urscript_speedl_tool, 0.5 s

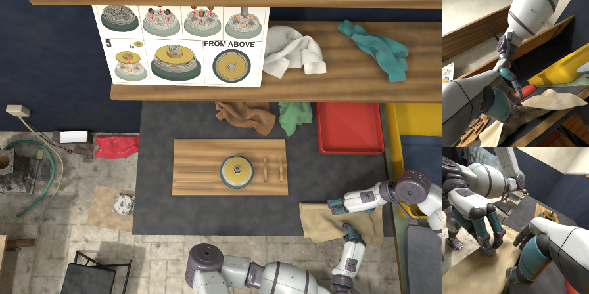R 453 1140 72, 0 99 -12, -100 -1 -4, 59, tips 21 19 153, 30 98 155, 6 98 154. L 459 1156 -2, 18 71 68, -18 71 -68, 0, tips 21 -49 154, 32 -63 155, 6 -61 154. Base. Camera 1209, 0 97 26, 100 0 0

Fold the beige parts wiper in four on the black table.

speedl(in_tool([0.022, 0.001, 0.045, -0.01, 0.24, 0.00]), a=5) # right
rq_move(128) # right
set_thumb([0.000, 0.000, 0.000]) # right
set_index([0.000, 0.000, 0.000]) # right
set_middle([0.000, 0.000, 0.000]) # right
speedl(in_tool([0.000, 0.000, 0.000, 0.00, 0.00, 0.00]), a=5) # left
rq_move(254) # left
set_thumb([0.000, 0.000, 0.000]) # left
set_index([0.000, 0.000, 0.000]) # left
set_middle([0.000, 0.000, 0.000]) # left
set_base([0.000, 0.000, 0.000])
